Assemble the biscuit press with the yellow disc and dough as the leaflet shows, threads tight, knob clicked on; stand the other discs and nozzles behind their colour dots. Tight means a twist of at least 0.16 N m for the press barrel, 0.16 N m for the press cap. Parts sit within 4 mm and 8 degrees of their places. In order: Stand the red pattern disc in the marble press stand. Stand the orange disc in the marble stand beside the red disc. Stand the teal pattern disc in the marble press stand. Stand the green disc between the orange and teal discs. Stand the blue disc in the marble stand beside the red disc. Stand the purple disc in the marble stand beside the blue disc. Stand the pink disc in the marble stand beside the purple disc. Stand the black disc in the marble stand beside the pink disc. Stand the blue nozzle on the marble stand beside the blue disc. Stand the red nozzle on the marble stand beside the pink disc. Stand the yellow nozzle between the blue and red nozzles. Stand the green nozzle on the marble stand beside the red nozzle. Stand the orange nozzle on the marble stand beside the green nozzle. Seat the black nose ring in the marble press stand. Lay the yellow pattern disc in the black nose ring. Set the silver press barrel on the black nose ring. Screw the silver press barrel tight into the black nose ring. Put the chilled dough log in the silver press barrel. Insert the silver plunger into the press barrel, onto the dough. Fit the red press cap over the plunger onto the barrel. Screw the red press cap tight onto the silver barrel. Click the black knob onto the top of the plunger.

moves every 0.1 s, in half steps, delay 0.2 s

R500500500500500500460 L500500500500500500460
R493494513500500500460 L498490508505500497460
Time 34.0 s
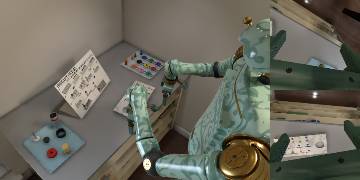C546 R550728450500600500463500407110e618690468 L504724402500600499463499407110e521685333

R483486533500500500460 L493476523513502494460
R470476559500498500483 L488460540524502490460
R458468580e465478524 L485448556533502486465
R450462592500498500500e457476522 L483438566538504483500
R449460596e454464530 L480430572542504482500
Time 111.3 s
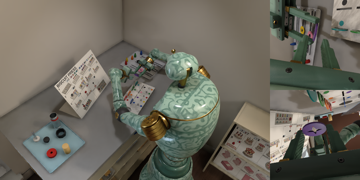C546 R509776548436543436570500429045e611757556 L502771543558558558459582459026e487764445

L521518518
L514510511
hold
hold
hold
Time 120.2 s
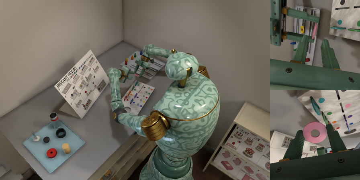C546 R509779549459582460570500429045e602747561 L501770541558558558459582459026e484763443

L526522525
L522518521
L512510511
hold
hold
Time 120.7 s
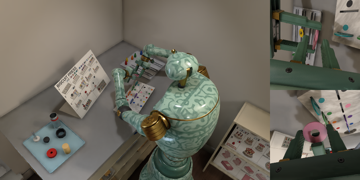C546 R509779549459582460570500429045e602747561 L508777548558558557459582459026e490763448

hold
hold
L500498500
hold
L500496500
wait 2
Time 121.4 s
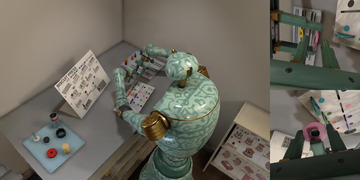C546 R509779549459582460570500429045e602747561 L508777549558558558459582459026e490763448

hold
L500500498500500500474
hold
hold
L502498500
hold
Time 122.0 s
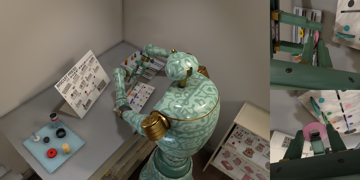C546 R509779549459582460570500429045e602747561 L508777549558558557459582459008e490763448

hold
R500498498500500500515
hold
hold
hold
R502496502 L499496496500500502500
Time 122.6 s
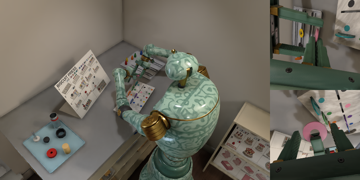C546 R509778549459582460570500429060e602747561 L509777549558558557459582459003e490762449

R513478517500504500500 L487484481501504506500
R521462539500514498500 L479476463502512513500
R519478573500540498500 L490484457503528527500
R507508601499566496500 L508502459504544544500
R504528617499580496500 L519512463504554552500
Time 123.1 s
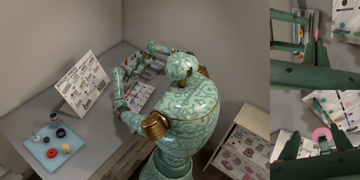C546 R512774554457582463565500424060e605744562 L506774544557561555451579462003e487762447

R502534618501584496500 L519516463504556554500
R504538619501584494500 L519514463503556556500
R504536617501584496500 L519514463505556556500
R504536617501584496500 L519514467505556556500
R508536616501584494500 L514514468504556554500e506490511
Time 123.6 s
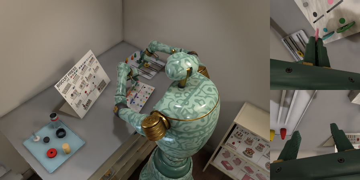C546 R512782585447585499498497400060e610743562 L510777535543584534411546500003e484757448

R509536614501584494500 L514520468504554552500
R510534608503580496500 L514528472503548547500
R508526585503564496500 L510538482502530531500
R507518560503546496500 L503544493500512512500
R504510531502526498500 L501532496
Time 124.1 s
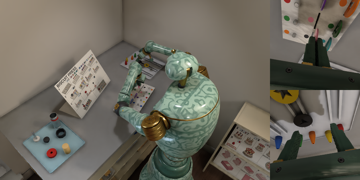C546 R514791614462587533432498427060e600745562 L514783527514596524410502544003e485756450

hold
hold
hold
R498518502502500498500 L500508500
R497536506 L500518500
